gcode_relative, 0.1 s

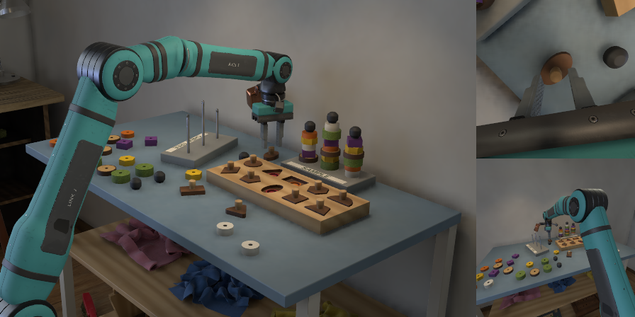R 801 373 866, 0 0 -100, -100 -8 0, 36. Camera 119 -1398 1512, 29 89 -34, 95 -31 1

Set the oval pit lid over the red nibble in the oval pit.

G91 G1 X0.0 Y0.0 Z-2.6
